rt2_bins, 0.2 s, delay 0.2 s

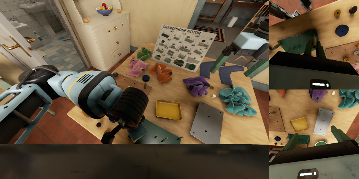R 440 -362 309, -1 -1 -100, -17 -99 1, 110. L 276 13 131, 0 1 -100, 86 50 0, 15. Base. Head 0 52. Camera 177 0 532, 62 0 -79, 0 -100 0

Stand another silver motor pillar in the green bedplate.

0 128 128 128 128 128 128 0 128 128 109 128 128 128 231 128 128 128 128 128
